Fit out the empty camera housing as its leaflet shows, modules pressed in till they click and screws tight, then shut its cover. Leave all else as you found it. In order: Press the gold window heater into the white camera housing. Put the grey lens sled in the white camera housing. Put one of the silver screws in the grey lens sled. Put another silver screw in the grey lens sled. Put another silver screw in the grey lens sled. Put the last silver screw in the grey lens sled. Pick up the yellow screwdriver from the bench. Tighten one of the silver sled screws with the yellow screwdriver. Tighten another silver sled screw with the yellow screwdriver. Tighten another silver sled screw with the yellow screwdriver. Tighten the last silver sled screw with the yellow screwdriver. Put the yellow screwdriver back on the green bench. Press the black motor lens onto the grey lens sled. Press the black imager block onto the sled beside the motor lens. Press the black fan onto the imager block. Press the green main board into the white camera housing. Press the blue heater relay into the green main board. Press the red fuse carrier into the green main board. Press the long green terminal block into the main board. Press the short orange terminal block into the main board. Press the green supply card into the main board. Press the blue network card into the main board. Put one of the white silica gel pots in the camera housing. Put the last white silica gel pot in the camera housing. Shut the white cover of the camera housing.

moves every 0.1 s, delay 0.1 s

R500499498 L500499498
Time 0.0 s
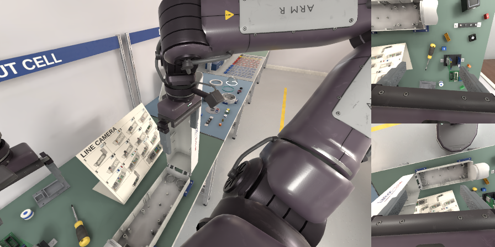C538 R497577329500600500442500419110e571504307 L412593295500600500442500419110e413514220 E445538

E510506
E536519
E569537
E596551
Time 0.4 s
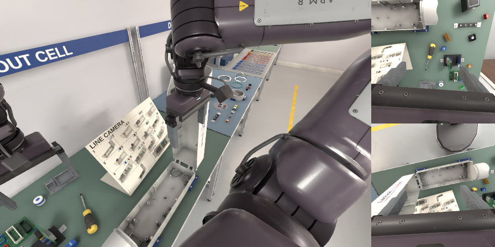C541 R506576329500600500435500424110e577503301 L418592303500600500435500424110e413513228 E450541

E608558
E599553
L500500498 E572539
hold
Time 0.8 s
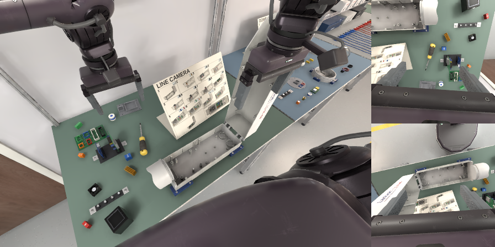C555 R549571320500600500409500459110e602498264 L458587333500600500409500459110e421508268 E476554

hold
hold
hold
hold
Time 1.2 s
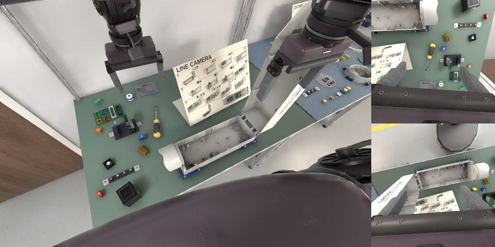C558 R557570315500600500405500468110e604497255 L467586338500600500405500468110e425507276 E481557

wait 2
R508508495500498500493 L496511496502505500493e494499497
R517518491500496500478e508508491 L493524493504510499479e484501495
R525527487500494500500e512513484 L490538490507515499500e474509496
R531534484501493500468e515519482 L487548489509519499465e469517497
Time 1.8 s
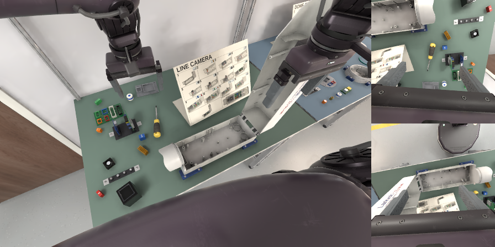C558 R562576313500600500407500464097e606499252 L465594336501600504402502478110e421507274 E481557

R535539482501492500500e513519479 L486554488509521498500e469522496
R538541482500491499481e507514477 L486557487509523498473e471523497
R539541482500491499500e502508478 L486557487510523498500e474525497
R539542482500491499492e502509480 L486557487510523498500e476527497
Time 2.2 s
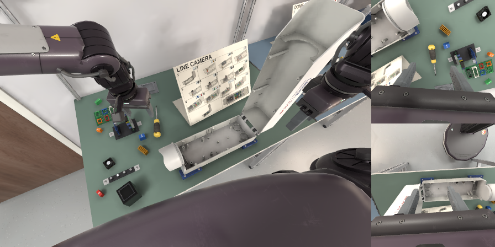C557 R578593306499600500412499452057e612507242 L460619332507598517401504512070e408516273 E481557

R539542482501491499500e504513484 L486557487510523498500e472537496
R540541482501491499500e506516486 L487556487510523498500e466552491
R540541482500491499500e503510491 L487552488509521499500e467557486
R539542482500491499500 L488547489508518499500e472553481
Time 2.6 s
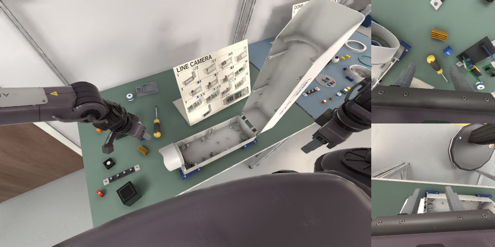C557 R595613299499600500420499440050e613513233 L454644326517595527412503547070e394533270 E481557

R540542482500492499500 L492536493506512499500e483540486
R540541482500492499500e503502503 L496525496e493528493
R538539483501492499500e504500512 L499512498501501500500e498515498
R534534485501492499500 L500503499e501504500
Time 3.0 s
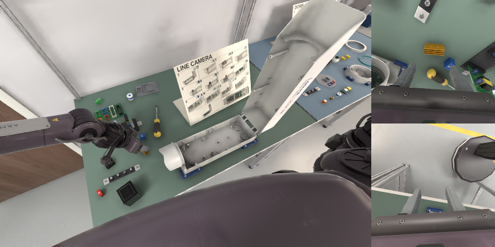C557 R613631292499600500428499430050e614514233 L451658324522593530419500559070e387551265 E481557

R526525488500494499500 Le500501500
R516516492500497499500
R507507495
hold
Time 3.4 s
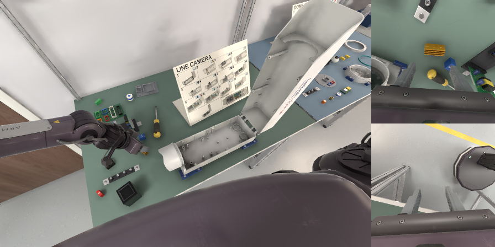C557 R622643287500600500434499425050e616516238 L451659324522593530419500559070e386553264 E481557

hold
hold
hold
R500499499500499500500
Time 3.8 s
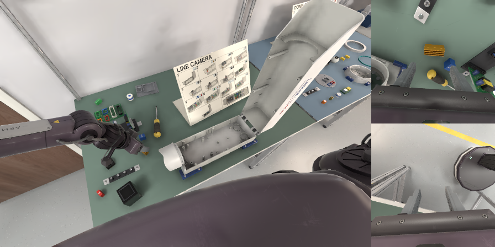C557 R623643287500600500434500425050e617516238 L451659324522593530419500559070e386553264 E481557

hold
L499499498
hold
hold
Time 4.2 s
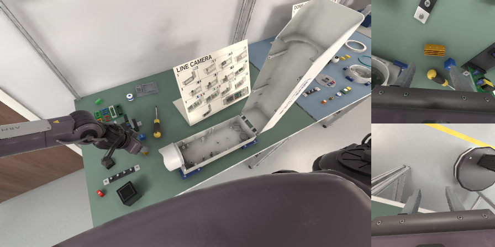C557 R623643287500600500435500424050e616516238 L451659324522593530419500559070e386553264 E481557

hold
L499509498
L499519498
L498524498
L498522499
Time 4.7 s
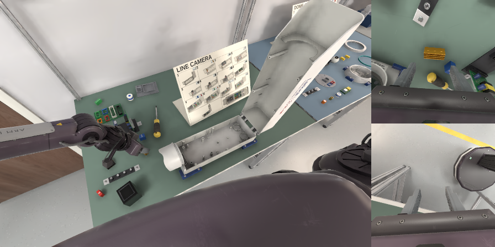C557 R623643287500600500435500424050e616516238 L451664324522593530419500559070e387555265 E481557

L499519498e506511505
L499515499500500500470e505506505
L499508499
hold
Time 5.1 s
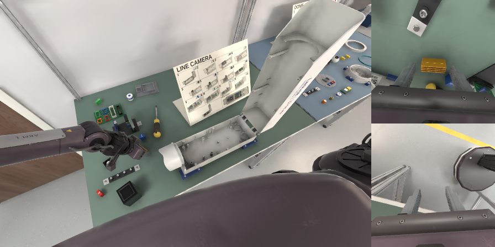C557 R623642287500600500435500424050e616516238 L451672324522593530419500559070e389560266 E481557

hold
hold
hold
hold
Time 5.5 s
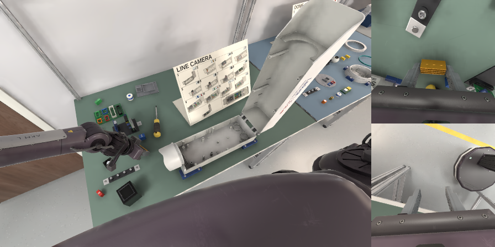C557 R623642287500600500435500424050e616516238 L451673324522593530419500559049e389560267 E481557

L500499499
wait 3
L499492499
L499485499
L499478499
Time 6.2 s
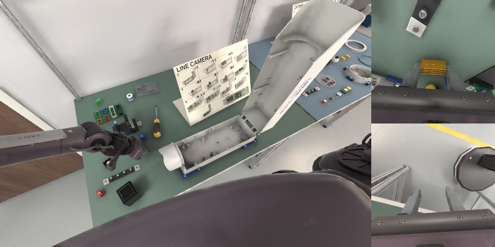C557 R623642287500600500435500424050e616516238 L451671324522593530419500559049e389559266 E481557

L500475499
L500479498
L500485498
L499491499
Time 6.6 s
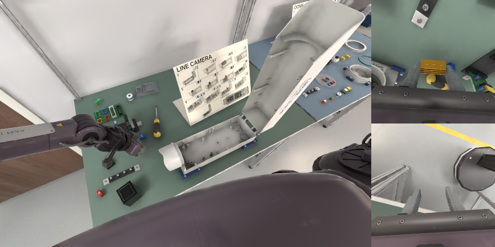C557 R623642287500600500435500424050e616516238 L451662324522593530419500559049e386554264 E481557

hold
hold
hold
hold
L500499499e502496503
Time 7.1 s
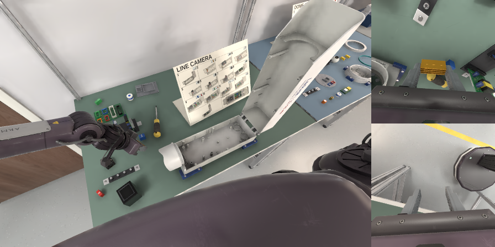C557 R623642287500600500435500424050e616516238 L451660324522593530419500559049e386553264 E481557

R500494498e500495502 L500494499e502492503
R500486499e500487501 L499486499e501487501
R499479499e500481500 L499479499e500481500
R499476498e500479500 L499476499e500479501
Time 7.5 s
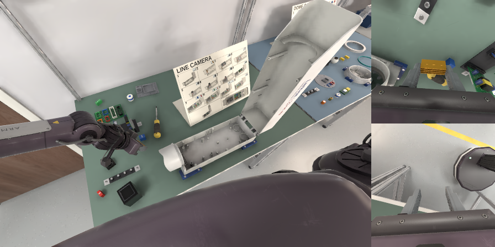C558 R623642287500600500435500424050e616516238 L451660323522593530419500559049e386552264 E481557

R499478498e501480501 L500479498e501480501
R499484499e502484503 L500484498e502483502
Re502492503
hold
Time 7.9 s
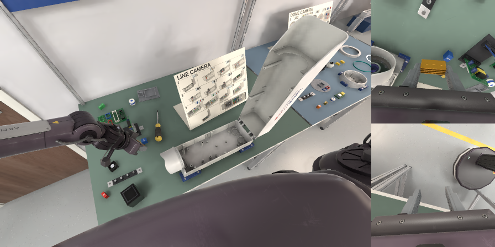C557 R623642287500600500435500424050e616516238 L451660324522593530419500559049e386553264 E481557

R500499499 L499499499
hold
hold
hold
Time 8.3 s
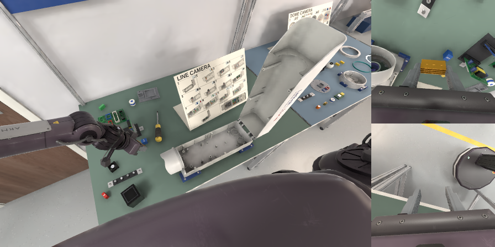C557 R623642287500600500435500424050e616516238 L451660323522593530419500559049e386552264 E481557

B501499495
B504496484
B506492471
B509489460
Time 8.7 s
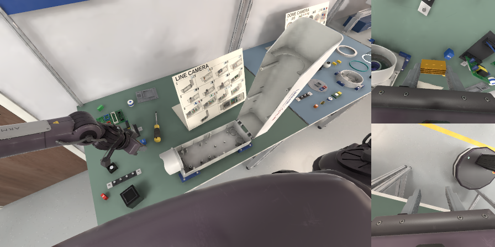C557 R623642288500600500435500424050e617516239 L451660324522593530419500559049e387553265 E481557

B511486451
B513483442
B514481435
B515480430
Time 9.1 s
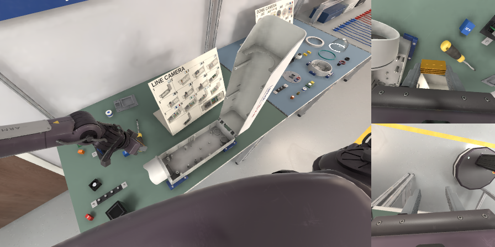C557 R623642287500600500435500424050e617516238 L451660324522593530419500559049e387552264 E481557

B515480427
B515479425
B515479425
B515480428
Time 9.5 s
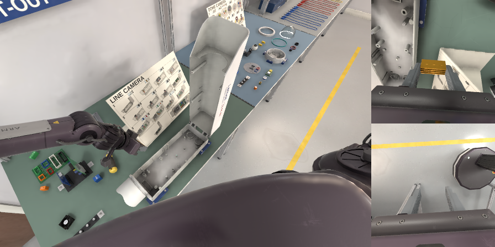C558 R623642287500600499435500424050e617516238 L451660323522593530419500559049e386552264 E481557

B514482434
B513483441
B511486449
B509489458
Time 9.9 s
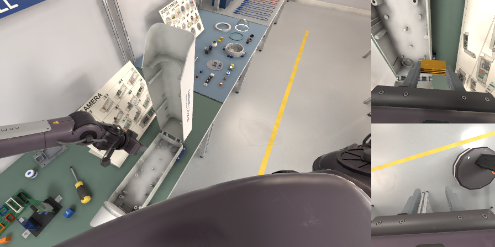C558 R623642287500600500435500424050e616516237 L450660323522593530419500559049e386552264 E481557

B507492469
B504495481
B502499492
B507507499
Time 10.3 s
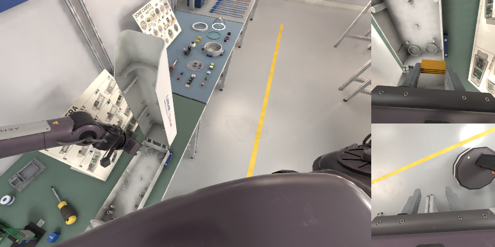C558 R622642287500600500435500424050e615516237 L450660323522593530419500559049e385552263 E481557

B516519501
B524528500
B527531500
B524528500
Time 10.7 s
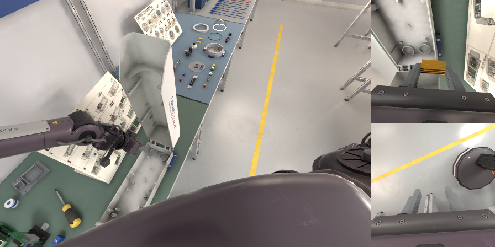C557 R621642288499600500435500424050e613516239 L449659324522593530419499559049e383553265 E481557

B515518500
hold
hold
hold
